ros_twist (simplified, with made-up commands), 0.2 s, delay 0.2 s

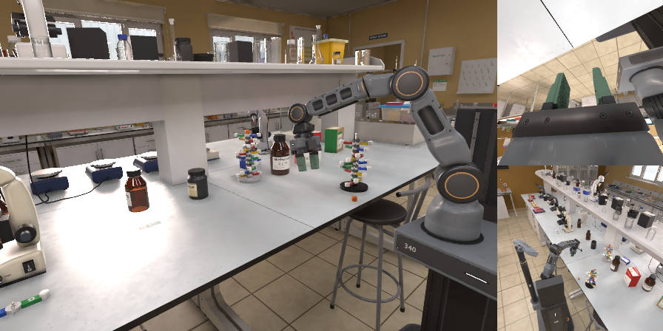R 315 -355 1094, 4 28 -96, -99 15 0, 40. Base. Camera 974 381 1369, -48 -84 -26, -86 50 -5

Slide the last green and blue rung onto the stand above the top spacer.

twist: {linear: {x: 0.206, y: -0.004, z: -0.059}, angular: {x: -0.47, y: -0.16, z: 1.41}}
gripper: {position: 0.040}
cmd_vel: {linear: {x: 0.000, y: 0.000}, angular: {z: 0.00}}
